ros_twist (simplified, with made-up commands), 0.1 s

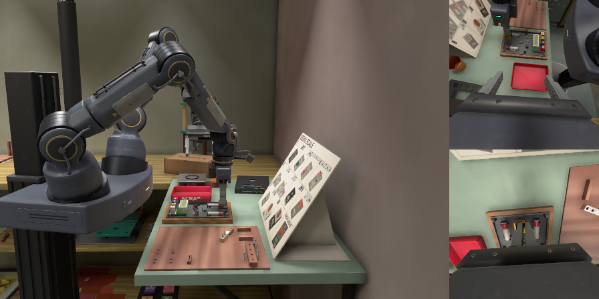R 423 101 49, 0 -1 -100, 20 -98 1, 4. L 296 317 159, 14 -69 -71, -98 -20 0, 90. Base. Camera 617 -1022 443, -16 97 -19, 99 17 1

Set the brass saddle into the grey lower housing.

right_twist: {linear: {x: 0.002, y: -0.002, z: -0.004}, angular: {x: 0.00, y: -0.01, z: 0.03}}
right_gripper: {position: 0.000}
left_twist: {linear: {x: 0.000, y: 0.000, z: 0.000}, angular: {x: 0.00, y: 0.00, z: 0.00}}
left_gripper: {position: 0.090}
cmd_vel: {linear: {x: 0.000, y: 0.000}, angular: {z: 0.00}}
